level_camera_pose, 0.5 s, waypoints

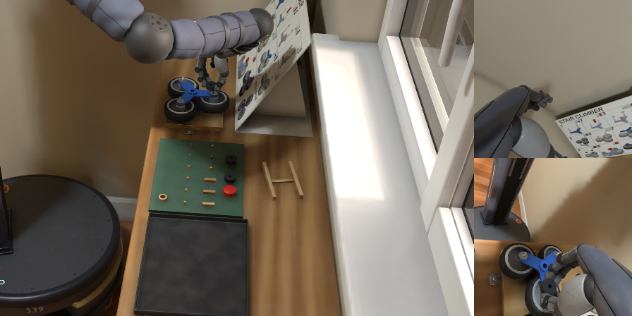R 13 949 1458, 0 100 0, -78 0 63, 19, tips 15 28 124, 24 62 125, 6 61 125, -10 41 57, -22 41 52. L 102 503 1656, 0 100 0, -97 0 -24, 96, tips 15 12 123, 21 -106 124, 4 -106 125, -13 -107 122, -28 -104 102. Camera 1815, 5 63 78, 100 -8 0
R503737615500600500422500563019t500500500i500500500m500500500r500500500l500500500 L526626664500600500403500476096t500500500i500500500m500500500r500500500l500500500

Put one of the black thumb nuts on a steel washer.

R506735621500600500419500559005t500510498i499495498m499495498r500502499l500500499 L525626664
